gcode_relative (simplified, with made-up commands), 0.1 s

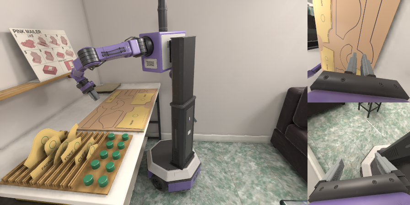R -79 -293 466, -65 14 -75, -1 98 19, 94. L 364 426 904, -41 -25 -88, 76 45 -47, 17. Base. Camera -599 924 1286, 59 -70 -41, -78 -62 -7

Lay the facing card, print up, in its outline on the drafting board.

T2 G91 G1 X-13.9 Y19.5 Z1.7 A0.9 B-1.2 C-0.2 S16.8
